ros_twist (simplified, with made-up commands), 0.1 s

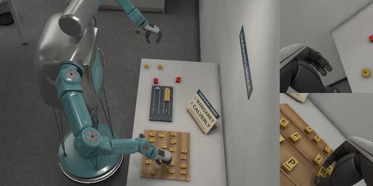R 507 -397 851, 4 0 -100, 100 6 4, 10, tips 15 29 124, 16 64 125, 7 44 67. L 407 369 979, 0 -1 -100, -97 -24 0, 35, tips 15 -22 124, 24 -72 125, 6 -72 125. Base. Camera 458 -1265 2446, -5 64 -77, 100 8 0

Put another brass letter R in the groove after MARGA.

right_twist: {linear: {x: 0.004, y: 0.231, z: 0.014}, angular: {x: 0.00, y: -0.01, z: -0.07}}
right_gripper: {position: 0.000}
right_thumb: {thumb_x: 0.000, thumb_y: 0.000, thumb_z: 0.000}
right_index: {index_x: 0.000, index_y: 0.000, index_z: 0.000}
right_middle: {middle_x: 0.000, middle_y: 0.000, middle_z: -0.009}
left_twist: {linear: {x: 0.000, y: 0.000, z: 0.000}, angular: {x: 0.00, y: 0.00, z: 0.00}}
left_gripper: {position: 0.036}
left_thumb: {thumb_x: 0.000, thumb_y: 0.000, thumb_z: 0.000}
left_index: {index_x: 0.000, index_y: 0.000, index_z: 0.000}
left_middle: {middle_x: 0.000, middle_y: 0.000, middle_z: 0.000}
cmd_vel: {linear: {x: 0.000, y: 0.000}, angular: {z: 0.00}}
